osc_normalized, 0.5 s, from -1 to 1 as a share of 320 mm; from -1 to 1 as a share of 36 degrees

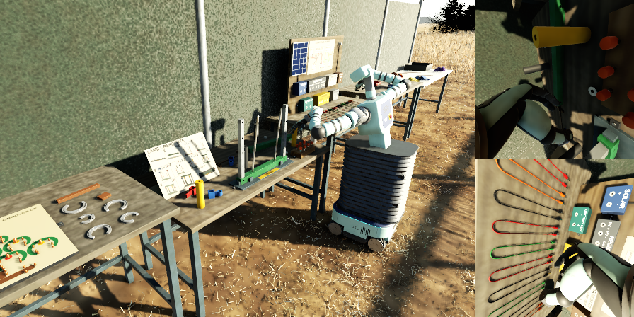R 352 -536 350, -3 -72 -69, 89 30 -35, 15, tips 14 20 90, 14 59 92, 6 36 62. L 484 357 173, 5 74 -67, -96 23 18, 46, tips 13 -10 104, 20 -68 105, 5 -69 105. Base. Camera -501 2184 883, 59 -70 -41, -77 -64 -2

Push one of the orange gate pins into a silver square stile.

[0.000, 0.000, 0.000, 0.000, 0.000, 0.000, 0.64, 0.000, 0.000, 0.000, 0.000, 0.000, 0.000, 0.000, 0.000, 0.000, -0.025, -0.007, -0.026, -0.239, 0.024, -0.042, 0.16, 0.000, -0.020, 0.000, 0.000, 0.021, 0.000, 0.000, 0.021, 0.000, 0.000, 0.000, 0.000]
